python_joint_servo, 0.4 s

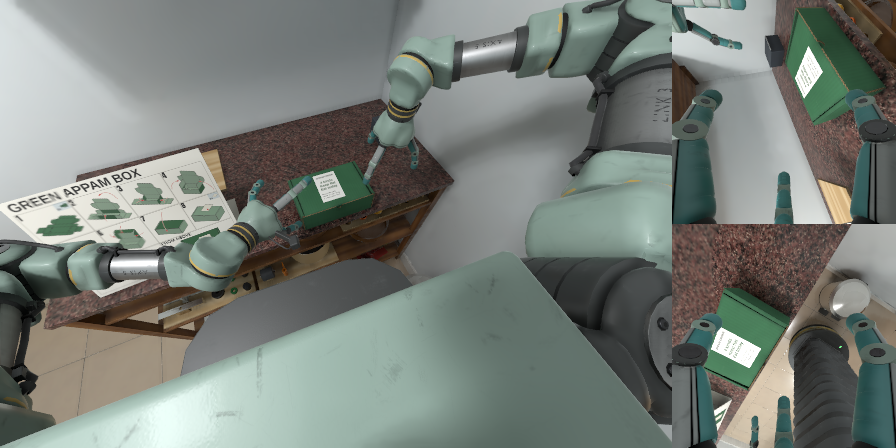R joints 113 54 -124 112 -111 80 31, 475 -304 1040, 10 0 -99, -99 -3 -10, 142, tips 0 -82 146, 71 41 146, -71 41 146. L joints 70 34 -108 135 6 -71 130, 451 -27 1030, 68 -65 -34, -50 -6 -87, 142, tips 0 82 146, 71 -41 146, -71 -41 146. Torso joints 460. Base. Head -20 59. Camera 89 -24 1480, 48 -17 -86, -34 -94 0
right.servo_j([1.979, 0.940, -2.169, 1.960, -1.934, 1.395, 0.533])
right.gripper.move(0.142)
right.move_thumb(0.000, -0.082, 0.146)
right.move_index(0.071, 0.041, 0.146)
right.move_middle(-0.071, 0.041, 0.146)
left.servo_j([1.217, 0.594, -1.884, 2.349, 0.096, -1.247, 2.274])
left.gripper.move(0.142)
left.move_thumb(0.000, 0.082, 0.146)
left.move_index(0.071, -0.041, 0.146)
left.move_middle(-0.071, -0.041, 0.146)
torso.move(0.460)
base.move(0.000, 0.000, 0.000)
head.move(-0.349, 1.035)

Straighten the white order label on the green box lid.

finish()
